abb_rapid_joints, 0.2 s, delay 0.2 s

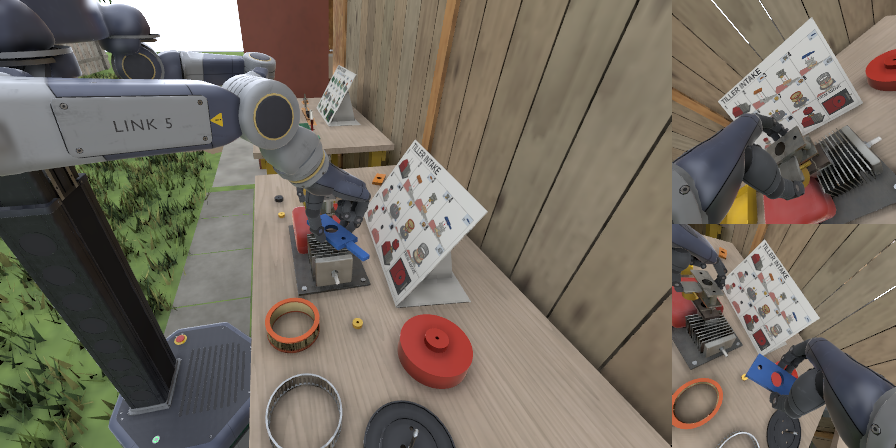R joints 81 99 -93 108 96 -48 3, 465 -291 320, 0 0 -100, 91 42 0, 35, tips 15 22 124, 23 71 126, 6 72 125, -10 43 56, -22 42 51. L joints 17 83 -104 104 35 -81 98, 485 5 228, 12 0 -99, -99 0 -12, 73, tips 16 -2 125, 24 -90 126, 6 -91 125, -10 -42 56, -22 -42 51. Torso joints 631. Base. Camera 380 -688 606, 18 81 -56, 98 -21 1
T_ROB_R: MoveAbsJ [80.5,99.0,-92.7,108.2,96.1,-47.7,2.7], vmax, fine, tool0;
T_ROB_R: g_MoveTo 34.6;
T_ROB_R: Set_thumb [15.3,21.8,124.3];
T_ROB_R: Set_index [23.3,71.4,125.6];
T_ROB_R: Set_middle [6.3,71.5,124.9];
T_ROB_R: Set_ring [-10.0,43.3,55.9];
T_ROB_R: Set_little [-21.9,41.7,50.6];
T_ROB_L: MoveAbsJ [17.0,82.9,-104.2,104.0,34.8,-80.8,97.7], vmax, fine, tool0;
T_ROB_L: g_MoveTo 73.2;
T_ROB_L: Set_thumb [15.8,-2.4,124.8];
T_ROB_L: Set_index [24.3,-90.5,125.5];
T_ROB_L: Set_middle [6.3,-90.7,125.3];
T_ROB_L: Set_ring [-10.3,-42.3,56.3];
T_ROB_L: Set_little [-21.8,-42.0,51.3];
Set_torso [631.4];
Set_base [0.0,0.0,0.0];

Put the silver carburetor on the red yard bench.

T_ROB_R: MoveAbsJ [80.6,99.0,-92.7,108.2,96.2,-47.7,2.6], vmax, fine, tool0;
T_ROB_R: g_MoveTo 19.9;
T_ROB_R: Set_thumb [16.4,42.8,119.3];
T_ROB_R: Set_index [22.1,59.4,122.7];
T_ROB_R: Set_middle [5.9,62.5,122.3];
T_ROB_R: Set_ring [-10.1,43.5,55.8];
T_ROB_R: Set_little [-21.4,41.5,50.8];
T_ROB_L: MoveAbsJ [17.7,86.8,-98.4,106.2,40.3,-84.2,94.4], vmax, fine, tool0;
T_ROB_L: g_MoveTo 58.5;
T_ROB_L: Set_thumb [16.1,-24.0,124.4];
T_ROB_L: Set_index [22.9,-80.7,125.6];
T_ROB_L: Set_middle [5.9,-80.3,124.4];
T_ROB_L: Set_ring [-10.6,-42.6,56.0];
T_ROB_L: Set_little [-21.2,-41.2,52.0];
Set_base [-0.1,0.0,0.0];
